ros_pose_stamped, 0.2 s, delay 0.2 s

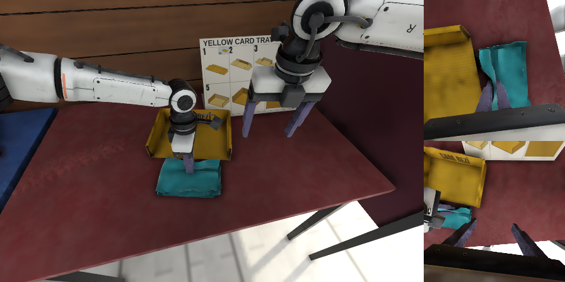R 457 -142 182, 10 0 -99, 0 -100 0, 100. L 459 70 15, -8 0 -100, -100 5 8, 12. Base. Head 0 49. Camera 148 0 495, 66 0 -75, 0 -100 0
right_pose: {position: {x: 0.4574, y: -0.1418, z: 0.1821}, orientation: {x: 0.999, y: 0.001, z: 0.052, w: 0.001}}
right_gripper: {position: 0.1003}
left_pose: {position: {x: 0.4587, y: 0.0704, z: 0.0145}, orientation: {x: 0.690, y: -0.723, z: -0.028, w: 0.029}}
left_gripper: {position: 0.0119}
base: {forward: 0.0000, left: 0.0000, turn_left: 0.000}
head: {pan: -0.001, tilt: 0.850}

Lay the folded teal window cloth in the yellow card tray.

right_pose: {position: {x: 0.4579, y: -0.1418, z: 0.1819}, orientation: {x: 0.999, y: 0.001, z: 0.052, w: 0.001}}
left_pose: {position: {x: 0.4590, y: 0.0707, z: 0.0386}, orientation: {x: 0.690, y: -0.723, z: -0.028, w: 0.028}}
left_gripper: {position: 0.0079}
head: {pan: -0.002, tilt: 0.848}
